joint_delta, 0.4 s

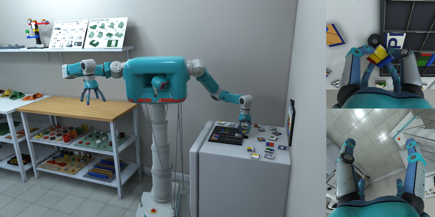R joints 50 83 -30 128 101 -102 -33, 335 -350 334, 0 0 -100, 0 100 0, 126, tips 0 -73 123, 72 0 123, 0 72 123, -72 0 123. L joints -36 29 41 110 -135 96 -90, 86 603 42, 1 0 -100, 53 -85 1, 40, tips 0 25 123, 27 0 123, 0 -28 123, -26 0 123. Torso joints 592. Base. Camera 1764 307 756, -94 -15 -31, -14 99 -4

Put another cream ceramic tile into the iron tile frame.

Ri500500500r500500500 L469482372649459500938486t500487495i483500493m500518493r516500494 B500500500
